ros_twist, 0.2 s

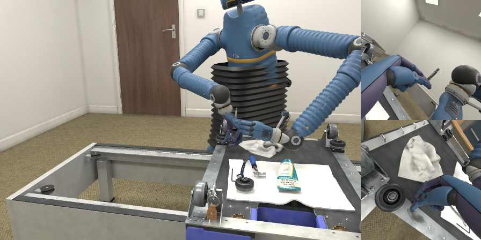R 557 448 34, 20 -21 -96, -68 67 -29, 18, tips 15 25 144, 24 58 142, 6 58 142, -8 31 70. L 599 556 168, 32 -94 10, -90 -33 -29, 0, tips 17 -31 145, 16 -52 143, 7 -37 66, -10 -36 57. Camera 1417 1496 517, -49 -83 -27, -86 51 -2

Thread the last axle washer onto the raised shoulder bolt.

right_twist: {linear: {x: -0.004, y: 0.000, z: -0.035}, angular: {x: 0.00, y: 0.00, z: 0.00}}
right_gripper: {position: 0.018}
right_thumb: {thumb_x: 0.000, thumb_y: 0.000, thumb_z: 0.000}
right_index: {index_x: 0.000, index_y: 0.000, index_z: 0.000}
right_middle: {middle_x: 0.000, middle_y: 0.000, middle_z: 0.000}
right_ring: {ring_x: 0.000, ring_y: 0.000, ring_z: 0.000}
left_twist: {linear: {x: 0.001, y: 0.000, z: -0.001}, angular: {x: -0.07, y: 0.13, z: 0.04}}
left_gripper: {position: 0.000}
left_thumb: {thumb_x: 0.000, thumb_y: 0.000, thumb_z: 0.000}
left_index: {index_x: 0.000, index_y: 0.000, index_z: 0.000}
left_middle: {middle_x: 0.000, middle_y: 0.000, middle_z: 0.000}
left_ring: {ring_x: 0.000, ring_y: 0.000, ring_z: 0.000}
